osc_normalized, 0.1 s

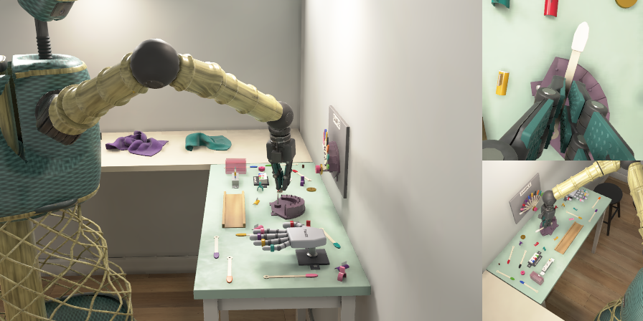R 706 -463 80, 12 12 -99, 73 -69 0, 8. Camera -7 -1924 677, 35 89 -31, 93 -37 -2

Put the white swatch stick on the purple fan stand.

[-0.006, 0.009, -0.009, 0.000, 0.000, 0.000, 0.91]
